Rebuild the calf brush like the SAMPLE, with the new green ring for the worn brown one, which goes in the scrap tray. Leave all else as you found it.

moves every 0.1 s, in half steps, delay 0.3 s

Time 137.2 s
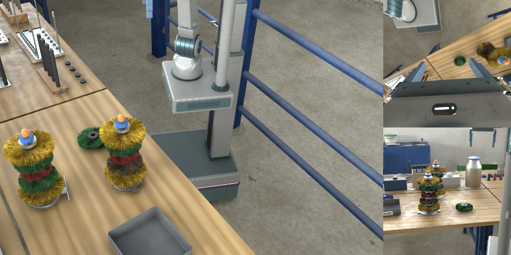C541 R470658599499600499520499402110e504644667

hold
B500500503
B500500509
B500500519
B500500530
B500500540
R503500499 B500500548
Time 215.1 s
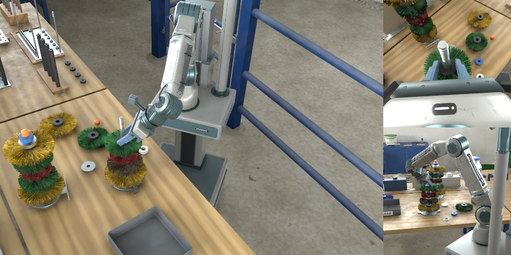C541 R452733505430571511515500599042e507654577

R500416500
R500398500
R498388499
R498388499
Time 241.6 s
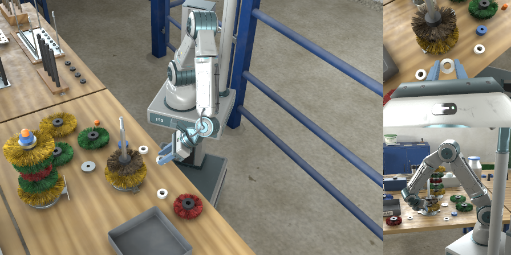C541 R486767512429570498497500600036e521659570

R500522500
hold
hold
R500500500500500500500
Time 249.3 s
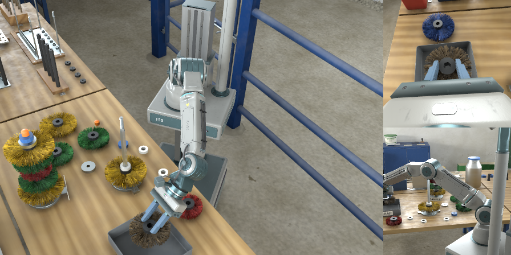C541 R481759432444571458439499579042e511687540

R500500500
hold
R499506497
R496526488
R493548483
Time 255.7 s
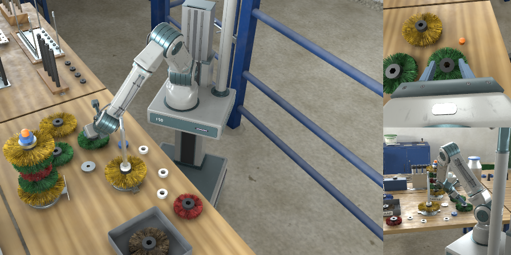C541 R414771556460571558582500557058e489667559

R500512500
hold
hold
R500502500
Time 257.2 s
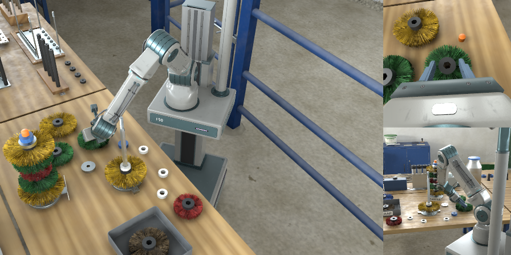C541 R413777557462571560585500553058e486672555

R500500500500500500490
R500494500500500500490
R500466500500500500490
R500432500
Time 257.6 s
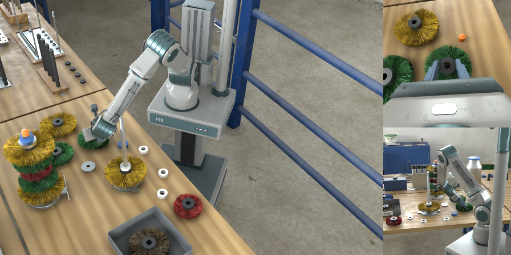C541 R413777557462571560585500553042e486672555

R501406496500498500500
R505392491500492500500
R510388484500484500500
R516388478500478500500
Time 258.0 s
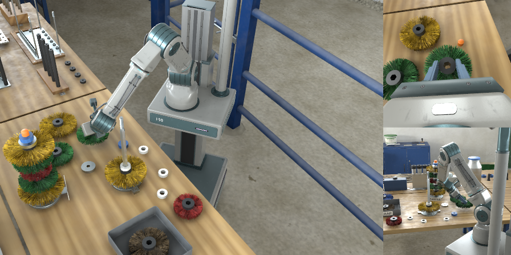C541 R413767557462571560584500554042e487668559

R518390472502474501500
R521392469502474501500
R521392469500472500500
R521392469500472500500
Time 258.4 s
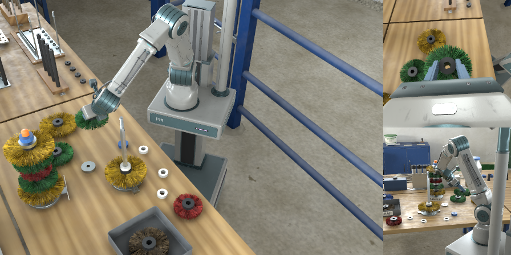C541 R416744553455571554577500564042e493656573

R523392468500472500500
R528398461500470500500
R536404451500468500500
R542412443500470500500
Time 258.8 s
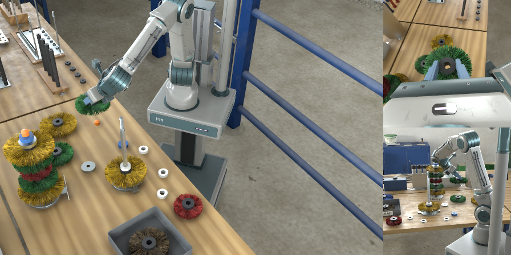C541 R420721547445571544563500578042e498649588

R551426429500470500500
R558442420500468500500
R564456416502468501500
R567466413500470500500
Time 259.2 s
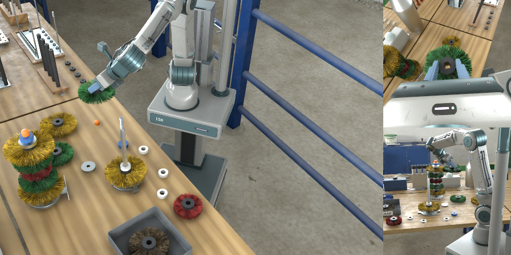C541 R428701536437571531544500590042e501645597

R568472409500472500500
R567482415500472500500
R555508432500478500500
R537532451497484501500
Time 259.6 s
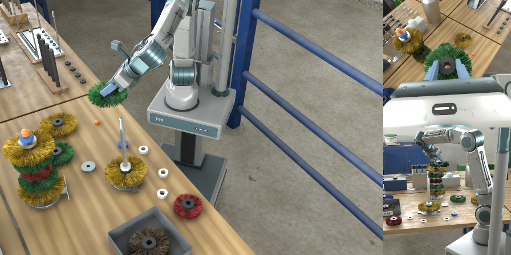C541 R442692518432571516523500597042e503646595

R517544474
R507542492500496500500
R502534501
R499524502
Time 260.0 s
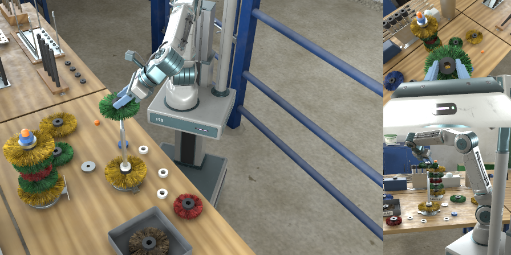C541 R452695505429571506508500600042e506648589

R499512502
hold
hold
R500502500
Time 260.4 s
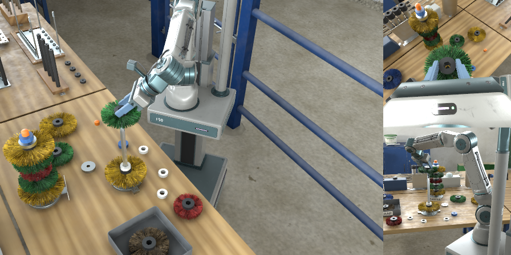C541 R453701505429571505507500600042e506648588

R500520500
R500540500
R500550500
R500550500
R500550500e509506486
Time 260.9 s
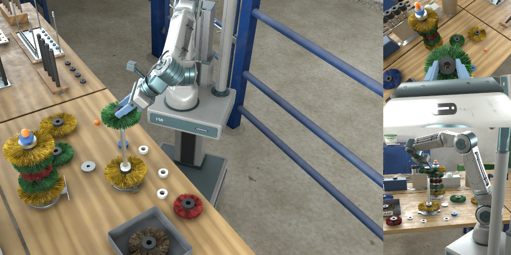C541 R453703505429571505508500600042e506648587

R500552500
R500554500
R500556500
R500574500
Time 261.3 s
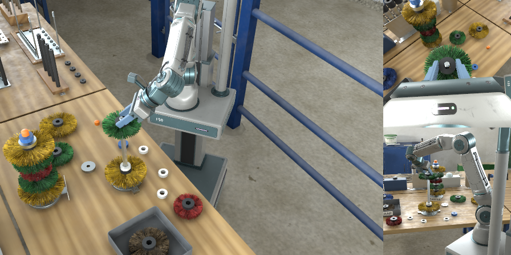C541 R453714505429571505507500600042e507649585

R499594502
R500608500
R500610500
R502598501
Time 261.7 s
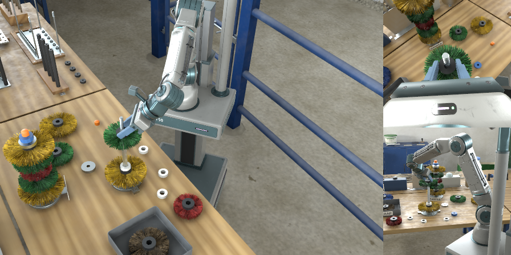C541 R453727504429571505508500600042e508651581

R500580500
R500554500
R499534502
R499514502
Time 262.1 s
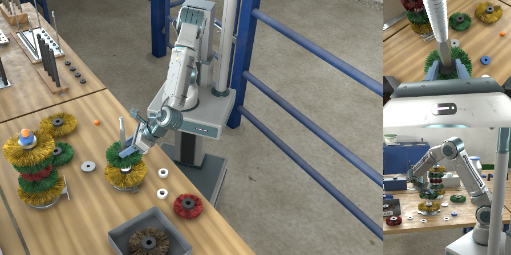C541 R453749504429570506508500600042e510657571

R500504500
hold
hold
R500500500
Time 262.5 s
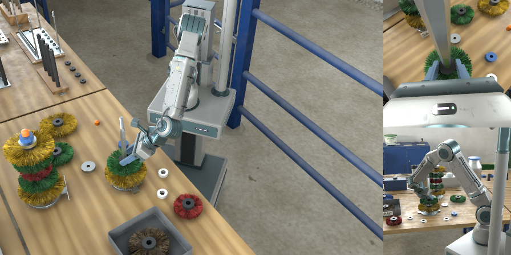C541 R453757504429570505507500600042e510660566

hold
hold
hold
R500500500500500500516
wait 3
R500490500
R500468500
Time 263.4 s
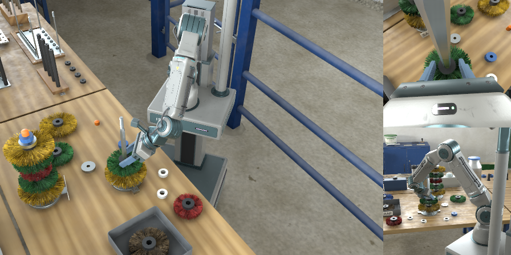C541 R453757504429570505507500600058e510660566

R511446499
R535436497
R561444495500496500500
R582464496500494500500
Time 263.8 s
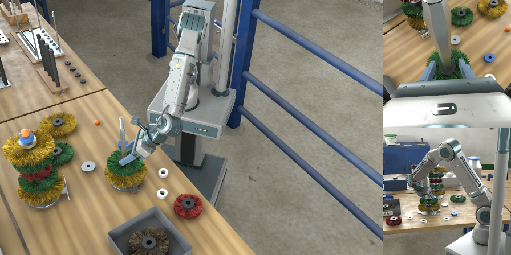C541 R453753504429570505507500600058e510659568

R588494502500494500500
R583532511500494500500
R571560520500494500500
R561576525502494501500
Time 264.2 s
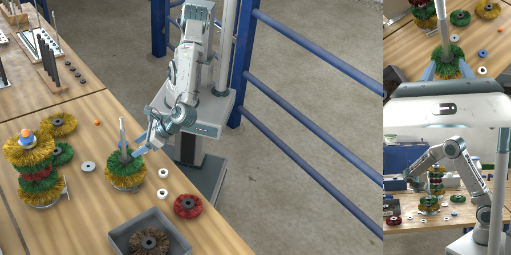C541 R466743503429571503504500600058e512655575

R559580526502494501500
R557582525501494498500
R553576524499494497500
R544562519500496500500
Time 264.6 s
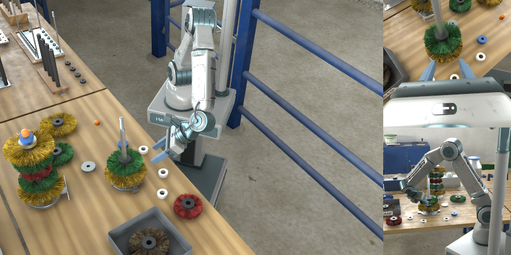C541 R481756507429570500500500600058e518656574

R532544513500496500500
R515522507
hold
R500500500
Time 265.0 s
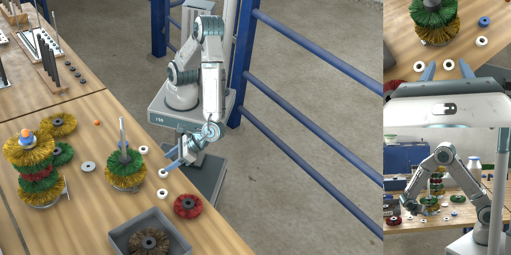C541 R492771512429570497496500600058e525661569

hold
R492508499
R473528499
R463544498
